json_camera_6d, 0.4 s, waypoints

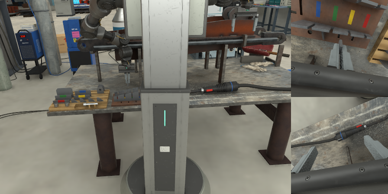R 576 -399 1317, 3 91 42, -100 0 8, 110. L -126 -110 1584, 3 91 42, -100 5 -2, 5. Base. Camera 678, -4 -91 -42
{"right": {"position": [0.576, -0.399, 1.317], "rotation": [-0.075, 0.423, -0.903, -0.997, 0.000, 0.083], "gripper": 0.110}, "left": {"position": [-0.126, -0.110, 1.584], "rotation": [0.039, 0.414, -0.909, -0.999, 0.048, -0.021], "gripper": 0.005}, "base": [0.000, 0.000, 0.000]}

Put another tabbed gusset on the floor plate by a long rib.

{"right": {"position": [0.576, -0.399, 1.317], "rotation": [-0.075, 0.423, -0.903, -0.997, -0.001, 0.083], "gripper": 0.110}, "left": {"position": [-0.124, -0.057, 1.605], "rotation": [0.052, 0.421, -0.905, -0.998, 0.059, -0.030], "gripper": 0.000}, "base": [0.000, 0.000, 0.000]}
